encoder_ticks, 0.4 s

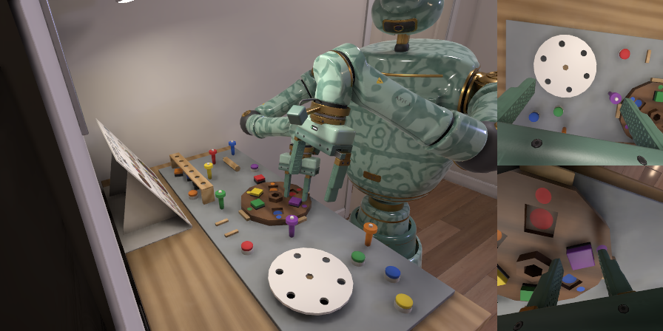R joints 64 36 -70 129 94 -121 -75, 411 -109 60, 25 9 -96, -31 95 1, 46. L joints 92 13 -55 78 120 -141 -89, 592 73 255, 22 -7 -97, -31 -95 0, 110. Torso joints 285. Base. Camera 1019 376 550, -59 -67 -45, -73 68 -5
2780,2463,1253,3516,3115,667,1194,46,3099,2196,1417,2932,3417,440,1040,110,285,0,0,2048

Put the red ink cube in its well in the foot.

2814,2590,1264,3570,3198,683,1392,51,3098,2197,1418,2932,3416,440,1039,110,285,0,0,2048
